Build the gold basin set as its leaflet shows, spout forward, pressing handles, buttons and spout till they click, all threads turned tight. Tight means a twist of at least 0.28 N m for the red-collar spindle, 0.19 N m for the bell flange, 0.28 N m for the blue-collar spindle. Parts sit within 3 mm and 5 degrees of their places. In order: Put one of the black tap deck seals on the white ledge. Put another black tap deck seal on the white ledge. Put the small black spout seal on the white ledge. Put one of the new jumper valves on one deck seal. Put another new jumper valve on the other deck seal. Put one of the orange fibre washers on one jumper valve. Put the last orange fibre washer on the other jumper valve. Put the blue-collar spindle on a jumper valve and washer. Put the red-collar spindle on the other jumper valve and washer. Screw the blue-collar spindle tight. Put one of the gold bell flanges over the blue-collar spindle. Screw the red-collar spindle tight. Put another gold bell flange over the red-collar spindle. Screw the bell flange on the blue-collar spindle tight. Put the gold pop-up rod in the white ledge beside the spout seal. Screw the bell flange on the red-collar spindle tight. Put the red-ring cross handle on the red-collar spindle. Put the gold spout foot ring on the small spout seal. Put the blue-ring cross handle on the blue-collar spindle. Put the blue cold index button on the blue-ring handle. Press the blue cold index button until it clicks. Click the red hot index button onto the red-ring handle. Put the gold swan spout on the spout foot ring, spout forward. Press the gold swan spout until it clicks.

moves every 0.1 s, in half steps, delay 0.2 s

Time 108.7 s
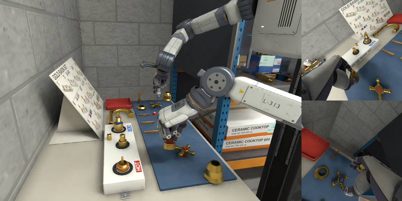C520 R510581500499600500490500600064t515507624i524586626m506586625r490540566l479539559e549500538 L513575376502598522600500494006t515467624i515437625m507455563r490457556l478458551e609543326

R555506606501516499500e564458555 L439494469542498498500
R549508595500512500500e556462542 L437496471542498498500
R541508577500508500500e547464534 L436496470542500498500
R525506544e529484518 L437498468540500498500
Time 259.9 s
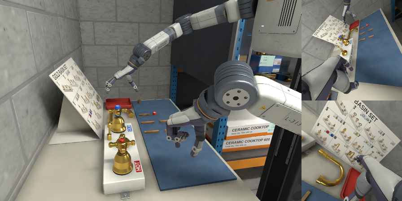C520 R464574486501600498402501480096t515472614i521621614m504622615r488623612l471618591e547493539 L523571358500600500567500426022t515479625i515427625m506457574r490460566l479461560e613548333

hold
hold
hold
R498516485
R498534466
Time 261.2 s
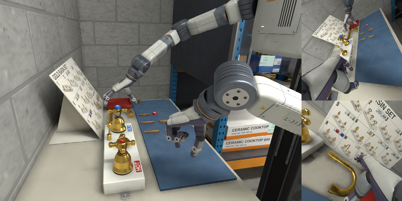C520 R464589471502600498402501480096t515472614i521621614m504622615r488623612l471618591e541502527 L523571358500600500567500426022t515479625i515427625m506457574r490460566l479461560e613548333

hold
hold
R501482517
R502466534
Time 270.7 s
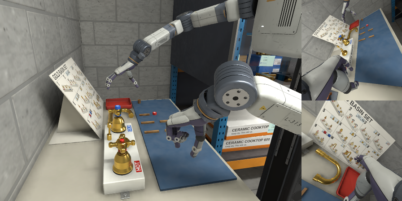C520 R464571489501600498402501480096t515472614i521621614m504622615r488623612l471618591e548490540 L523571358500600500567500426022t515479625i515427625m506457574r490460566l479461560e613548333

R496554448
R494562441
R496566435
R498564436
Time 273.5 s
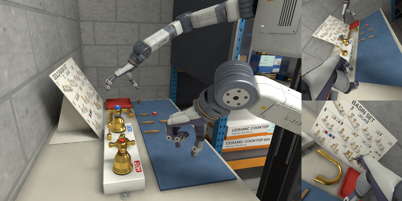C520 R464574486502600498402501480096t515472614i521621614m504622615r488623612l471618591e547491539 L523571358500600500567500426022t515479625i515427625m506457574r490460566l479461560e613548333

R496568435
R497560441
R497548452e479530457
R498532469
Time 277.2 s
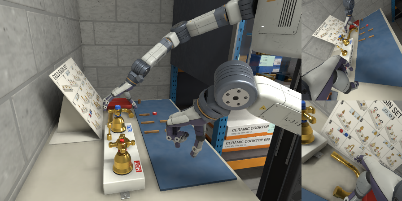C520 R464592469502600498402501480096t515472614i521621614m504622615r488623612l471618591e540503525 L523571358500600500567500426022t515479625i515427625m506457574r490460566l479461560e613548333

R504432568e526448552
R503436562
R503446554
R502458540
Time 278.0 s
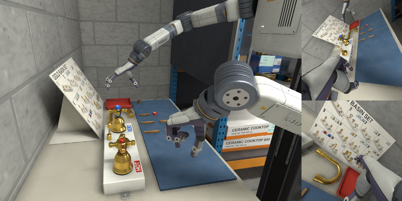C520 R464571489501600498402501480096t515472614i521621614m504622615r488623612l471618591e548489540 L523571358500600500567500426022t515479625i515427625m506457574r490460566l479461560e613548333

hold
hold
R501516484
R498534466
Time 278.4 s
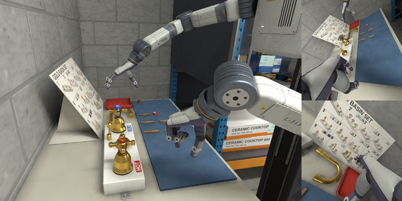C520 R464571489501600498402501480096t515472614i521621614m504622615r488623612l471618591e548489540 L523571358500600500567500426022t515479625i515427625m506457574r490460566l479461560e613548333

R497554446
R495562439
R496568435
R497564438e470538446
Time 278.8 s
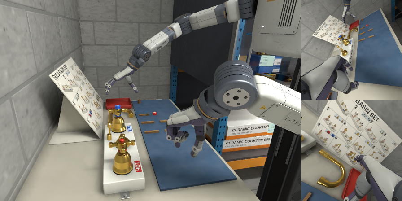C520 R464579482502600498402501480096t515472614i521621614m504622615r488623612l471618591e545493536 L523571358500600500567500426022t515479625i515427625m506457574r490460566l479461560e613548333

R499554448e478532453
R499542459
R500524476
hold
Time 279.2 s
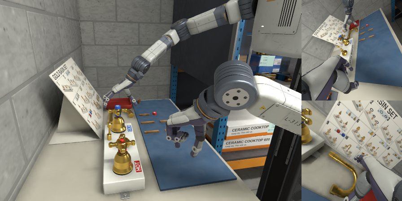C520 R464591469502600498402501480096t515472614i521621614m504622615r488623612l471618591e540502525 L523571358500600500567500426022t515479625i515427625m506457574r490460566l479461560e613548333

hold
hold
R501484517
R502466534
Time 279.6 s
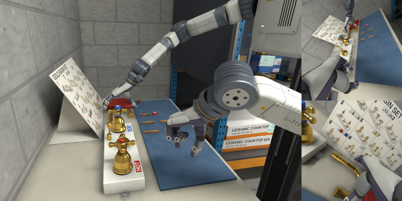C520 R464592468501600498402501480096t515472614i521621614m504622615r488623612l471618591e539503524 L523571358500600500567500426022t515479625i515427625m506457574r490460566l479461560e613548333

R501446552
R502438561
R502432566
R505436563
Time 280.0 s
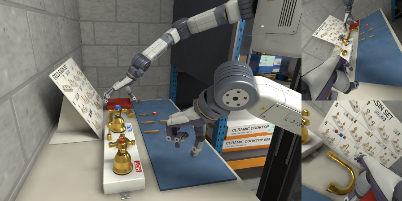C520 R464585475501600499402501480096t515472614i521621614m504622615r488623612l471618591e541499529 L523571358500600500567500426022t515479625i515427625m506457574r490460566l479461560e613548333

R503444554
R502458542
R501476523
hold
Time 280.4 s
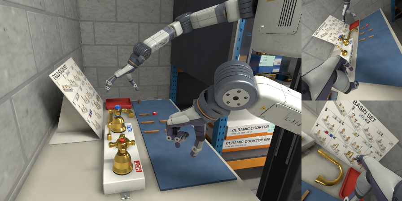C520 R464573487501600498402501480096t515472614i521621614m504622615r488623612l471618591e547491538 L523571358500600500567500426022t515479625i515427625m506457574r490460566l479461560e613548333

hold
hold
hold
R499516486
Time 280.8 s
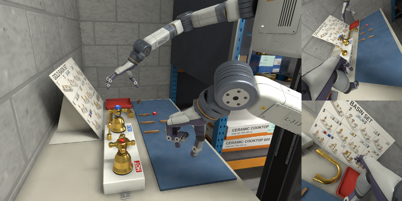C520 R464571489501600498402501480096t515472614i521621614m504622615r488623612l471618591e548490540 L523571358500600500567500426022t515479625i515427625m506457574r490460566l479461560e613548333

R497534468e480514477
R499554448e471526463
R495562439
R498568434
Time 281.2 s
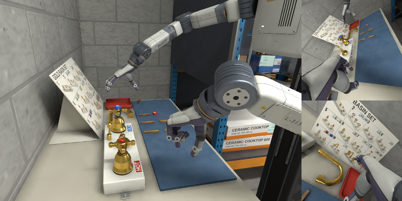C520 R464576485502600498402501480096t515472614i521621614m504622615r488623612l471618591e547491538 L523571358500600500567500426022t515479625i515427625m506457574r490460566l479461560e613548333

R497564438
R499554448
R498540460
R499524477
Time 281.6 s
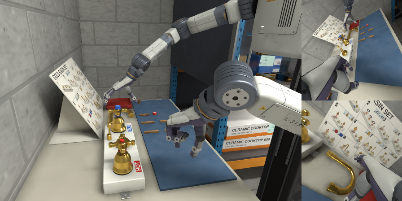C520 R464588472502600498402501480096t515472614i521621614m504622615r488623612l471618591e541499529 L523571358500600500567500426022t515479625i515427625m506457574r490460566l479461560e613548333

hold
R499500499
hold
hold
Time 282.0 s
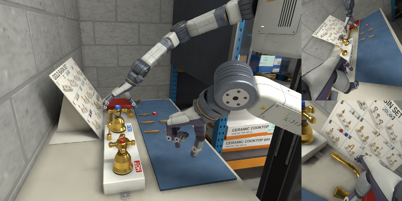C520 R463593468501600498402501480096t515472614i521621614m504622615r488623612l471618591e539503524 L523571358500600500567500426022t515479625i515427625m506457574r490460566l479461560e613548333

R500500500
R500498503
R501484517
R502466534
R503448551
R505438561e520450550
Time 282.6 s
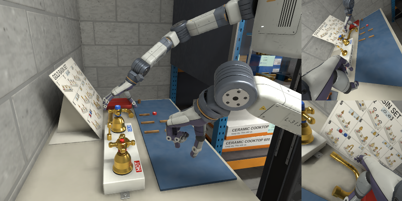C520 R463590471501600499402501480096t515472614i521621614m504622615r488623612l471618591e540501527 L523572358500600500567500426022t515479625i515427625m506457574r490460566l479461560e613548333

R504434565
R503436562
R503446554
R502456542
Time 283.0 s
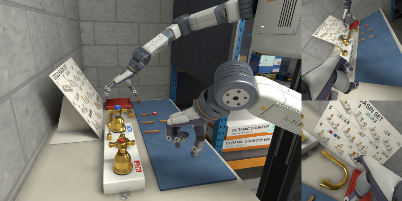C520 R464577483501600498402501480096t515472614i521621614m504622615r488623612l471618591e545492536 L523571358500600500567500426022t515479625i515427625m506457574r490460566l479461560e613549333

R500476524
R500492508
R500500500
hold
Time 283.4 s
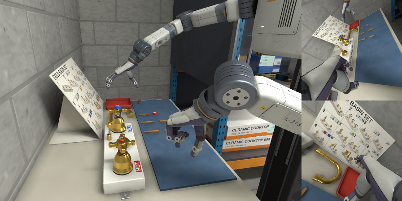C520 R464571489501600498402501480096t515472614i521621614m504622615r488623612l471618591e548489540 L523571358500600500567500426022t515479625i515427625m506457574r490460566l479461560e613549333

hold
R499516483
R498534466
R497554446
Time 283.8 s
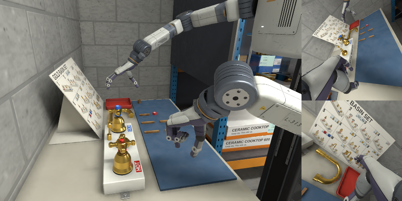C520 R464572488501600498402501480096t515472614i521621614m504622615r488623612l471618591e548489540 L523571358500600500567500426022t515479625i515427625m506457574r490460566l479461560e613549333

R495562439
R496566435
R497564438
R497556446
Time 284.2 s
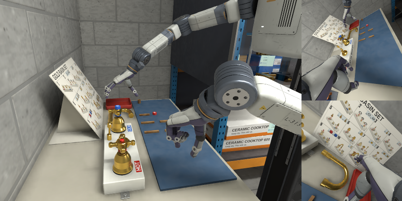C520 R464582478502600498402501480096t515472614i521621614m504622615r488623612l471618591e544495534 L523571358500600500567500426022t515479625i515427625m506457574r490460566l479461560e613549333

R499542459e484526461
R499524477
hold
hold
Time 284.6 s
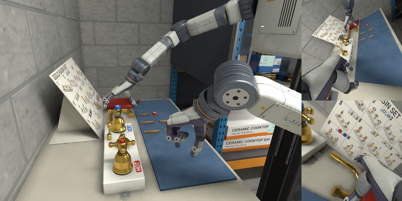C520 R464592469502600498402501480096t515472614i521621614m504622615r488623612l471618591e540502525 L523571358500600500567500426022t515479625i515427625m506457574r490460566l479461560e613548333

hold
R501482517
R502466534
R501446552
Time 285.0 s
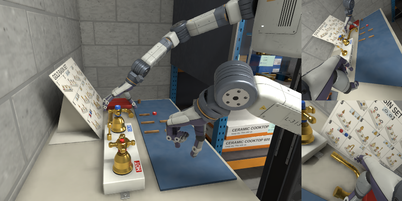C520 R464592468501600498402501480096t515472614i521621614m504622615r488623612l471618591e539503524 L523571358500600500567500426022t515479625i515427625m506457574r490460566l479461560e613548333

R503440559
R502432566
R503436562
R503444554
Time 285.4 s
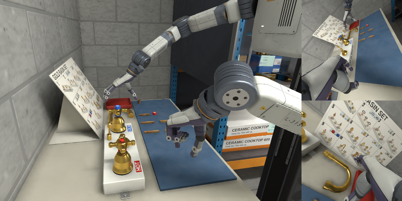C520 R464580480501600498402501480096t515472614i521621614m504622615r488623612l471618591e544495534 L523571358500600500567500426022t515479625i515427625m506457574r490460566l479461560e613548333

R502456542
R503478524
R499490510
hold
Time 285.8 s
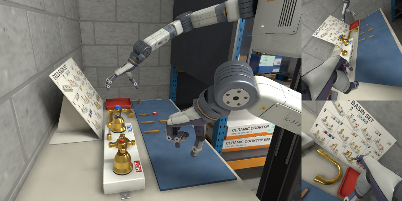C520 R464571489501600498402501480096t515472614i521621614m504622615r488623612l471618591e548490540 L523571358500600500567500426022t515479625i515427625m506457574r490460566l479461560e613548333

hold
hold
R501518484e487500488
R498536466e479514476
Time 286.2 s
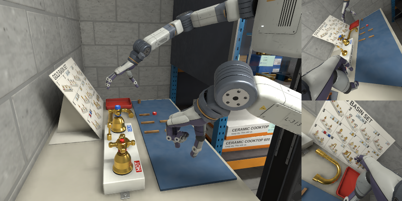C520 R464571489501600498402501480096t515472614i521621614m504622615r488623612l471618591e548489540 L523571358500600500567500426022t515479625i515427625m506457574r490460566l479461560e613548333

R497552446
R495562439
R496566435
R497564438
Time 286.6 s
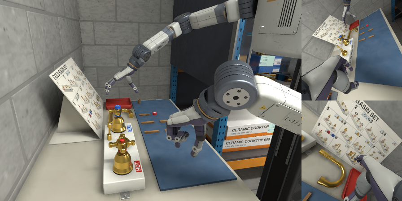C520 R464579482502600498402501480096t515472614i521621614m504622615r488623612l471618591e545492536 L523571358500600500567500426022t515479625i515427625m506457574r490460566l479461560e613548333

R498554445
R499542459
R499524477
hold
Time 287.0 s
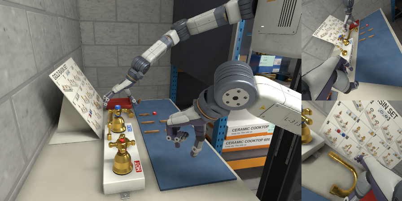C520 R464590470502600498402501480096t515472614i521621614m504622615r488623612l471618591e540501526 L523571358500600500567500426022t515479625i515427625m506457574r490460566l479461560e613548333

hold
hold
R501482517
R502464534
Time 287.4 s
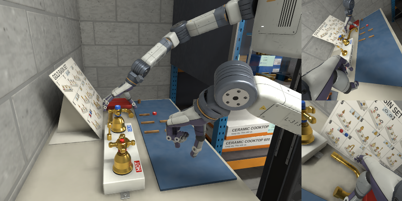C520 R464593468501600498402501480096t515472614i521621614m504622615r488623612l471618591e539503524 L523571358500600500567500426022t515479625i515427625m506457574r490460566l479461560e613548333

R501446552e518458546
R505440561e523452550
R504434565e523448550
R503436562e525452547
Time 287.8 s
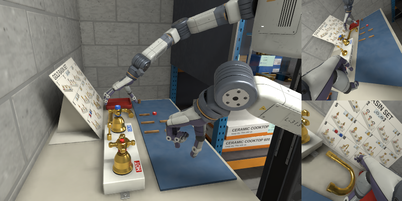C520 R464584477501600498402501480096t515472614i521621614m504622615r488623612l471618591e542497532 L523571358500600500567500426022t515479625i515427625m506457574r490460566l479461560e613548333

R501446552e525464538
R501458541
R501476523
hold
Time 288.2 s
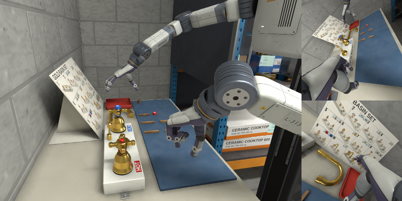C520 R464573487501600498402501480096t515472614i521621614m504622615r488623612l471618591e546490538 L523571358500600500567500426022t515479625i515427625m506457574r490460566l479461560e613548333

R500500500
hold
hold
hold
R501516484
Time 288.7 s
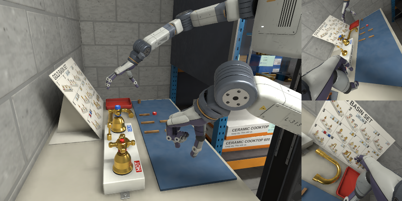C520 R464571489501600498402501480096t515472614i521621614m504622615r488623612l471618591e548488540 L523571358500600500567500426022t515479625i515427625m506457574r490460566l479461560e613548333

R498534466
R497554446
R495562439
R496566435
R497564438
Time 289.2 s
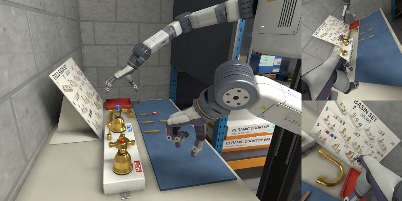C520 R464579482502600498402501480096t515472614i521621614m504622615r488623612l471618591e543494534 L523571358500600500567500426022t515479625i515427625m506457574r490460566l479461560e613548333

R497556446
R499542459
R499522477
hold
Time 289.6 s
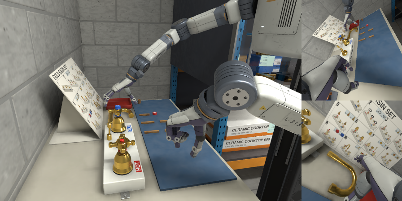C520 R464590471502600498402501480096t515472614i521621614m504622615r488623612l471618591e540501527 L523571358500600500567500426022t515479625i515427625m506457574r490460566l479461560e613548333

R500500500
hold
hold
R499484516
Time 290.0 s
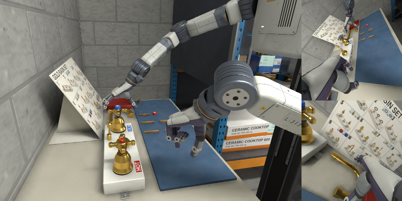C520 R463592468501600498402501480096t515472614i521621614m504622615r488623612l471618591e539503524 L523571358500600500567500426022t515479625i515427625m506457574r490460566l479461560e613548333

R502466534e509468529
R500446554
R505438561 L501500501
R505434566
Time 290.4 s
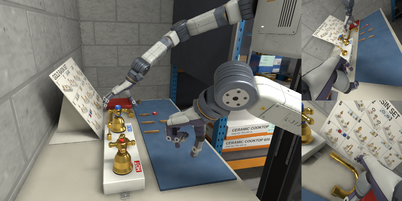C520 R464588472501600499402501480096t515472614i521621614m504622615r488623612l471618591e541498529 L522571358500600500567500426022t515479625i515427625m506457574r490460566l479461560e613548333

R504434565
R503446554
R501458541
R501476523
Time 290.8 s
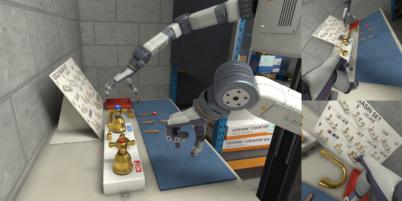C520 R464575485501600498402501480096t515472614i521621614m504622615r488623612l471618591e546491538 L523571358500600500567500426022t515479625i515427625m506457574r490460566l479461560e613548333

hold
hold
hold
hold
